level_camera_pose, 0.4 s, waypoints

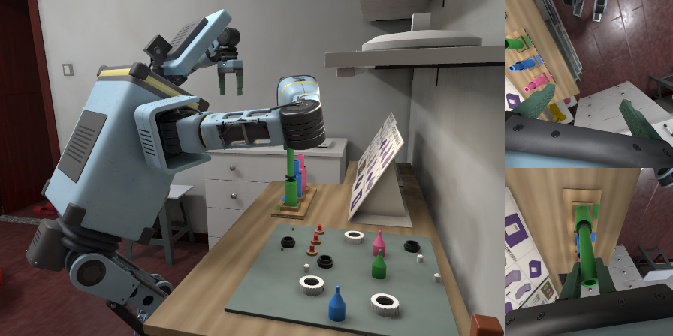R 120 241 1266, 1 91 41, -100 0 3, 23. L -88 74 1560, 0 100 0, -60 0 80, 110. Base. Camera 476, -1 24 97, 100 3 0
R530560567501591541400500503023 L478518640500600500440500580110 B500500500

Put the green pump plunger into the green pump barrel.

R530563567501591541400500503000
